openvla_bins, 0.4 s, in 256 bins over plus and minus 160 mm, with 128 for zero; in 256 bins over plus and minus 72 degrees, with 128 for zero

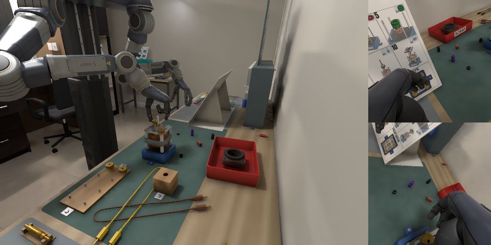R -98 -20 727, -2 92 39, 96 -9 28, 30, tips 14 14 125, 15 74 125, 7 43 74, -10 40 66, -21 39 59. L -29 -117 1050, -25 97 3, -82 -23 52, 95, tips 15 8 124, 21 -101 126, 4 -102 125, -13 -102 121, -28 -100 105. Base. Camera 1202, 2 -92 -39

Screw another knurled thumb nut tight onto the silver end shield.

148 130 125 128 128 128 57 128 130 128 128 128 128 128 128 128 128 128 128 128 128 128 128 128 129 128 128 128 253 128 128 128 128 128 128 128 128 128 128 128 128 128 128 128 128 128 128
